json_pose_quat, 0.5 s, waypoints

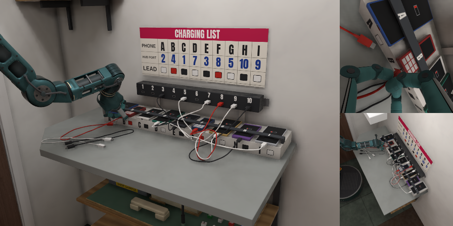R 584 165 55, 52 32 -79, 79 -53 31, 10, tips 0 -14 136, -8 -5 123, -14 8 136. Base. Camera 146 -1018 491, 46 82 -33, 87 -50 -3
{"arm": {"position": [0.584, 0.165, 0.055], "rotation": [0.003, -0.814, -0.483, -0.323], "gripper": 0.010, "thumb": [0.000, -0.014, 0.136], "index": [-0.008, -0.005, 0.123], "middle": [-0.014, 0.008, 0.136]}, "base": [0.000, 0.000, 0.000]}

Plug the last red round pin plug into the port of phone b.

{"arm": {"position": [0.593, 0.170, 0.059], "rotation": [-0.002, -0.776, -0.462, -0.429], "gripper": 0.000, "thumb": [0.000, 0.001, 0.124], "index": [-0.007, -0.004, 0.124], "middle": [0.005, -0.006, 0.118]}}
